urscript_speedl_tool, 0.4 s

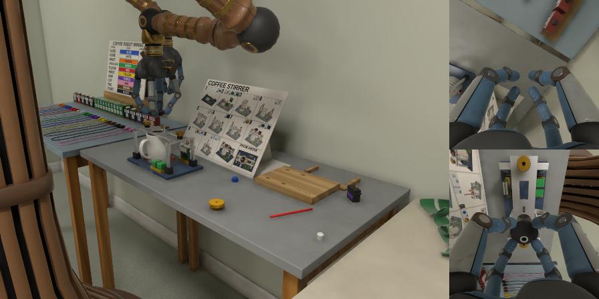R -227 258 1220, 1 100 -1, -100 1 3, 49, tips 0 -34 178, 34 0 178, 0 35 179, -35 0 178. L -246 246 1583, -1 100 0, -46 0 89, 32, tips 0 26 179, 25 0 179, 0 -26 179, -25 0 178. Base. Camera 452, 0 31 95, 100 -1 0

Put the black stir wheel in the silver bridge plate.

speedl(in_tool([-0.008, 0.010, 0.103, 0.00, 0.00, 0.00]), a=5) # right
rq_move(210) # right
set_thumb([0.000, 0.000, 0.000]) # right
set_index([0.000, 0.000, 0.000]) # right
set_middle([0.000, 0.000, 0.000]) # right
set_ring([0.000, 0.000, 0.000]) # right
speedl(in_tool([0.000, -0.002, -0.001, 0.00, 0.00, 0.00]), a=5) # left
rq_move(213) # left
set_thumb([0.000, 0.000, 0.000]) # left
set_index([0.000, 0.000, 0.000]) # left
set_middle([0.000, 0.000, 0.000]) # left
set_ring([0.000, 0.000, 0.000]) # left
set_base([0.000, 0.000, 0.000])
